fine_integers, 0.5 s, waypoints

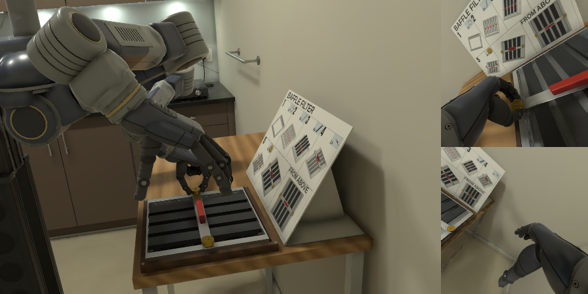R 330 -473 1136, 0 0 -100, 100 0 0, 96, tips 15 -12 123, 21 106 124, 4 106 125, -13 107 122, -28 104 102. L 378 -12 908, 7 1 -100, -98 -18 -7, 21, tips 16 -29 124, 24 -64 125, 6 -65 125, -10 -40 65, -21 -39 58. Base. Camera 317 -968 1370, 14 93 -34, 98 -17 -7
32950,-47285,113614,-22202,-22201,25,9600,1498,-1206,12306,2110,10567,12423,396,10634,12532,-1254,10669,12163,-2814,10436,10223,37766,-1186,90785,-23732,19766,-643,2056,1578,-2878,12420,2358,-6409,12500,649,-6459,12535,-995,-4047,6456,-2111,-3944,5843,0,0,0

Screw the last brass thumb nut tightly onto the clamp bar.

32939,-47174,113668,-22200,-22198,11,9600,1492,-1200,12307,2113,10562,12425,393,10631,12533,-1256,10666,12164,-2815,10434,10224,37733,-1078,90828,-17859,25323,-855,354,1565,-6031,11200,2158,-4970,11978,547,-4807,11902,-987,-4036,5884,-2091,-3947,5425,0,-12,-4
